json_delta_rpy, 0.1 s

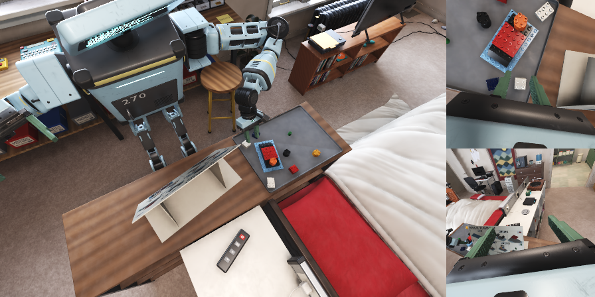R 387 -299 490, 86 39 -34, 42 -91 2, 110. L 403 342 93, 38 3 -92, 9 -100 0, 40. Base. Camera 775 -24 896, -42 24 -87, 48 88 1

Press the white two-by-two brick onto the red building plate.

{"left": {"position": {"x": -6.9, "y": -2.1, "z": -8.8}, "rotation": {"roll": 0.0, "pitch": 0.1, "yaw": 2.0}}}
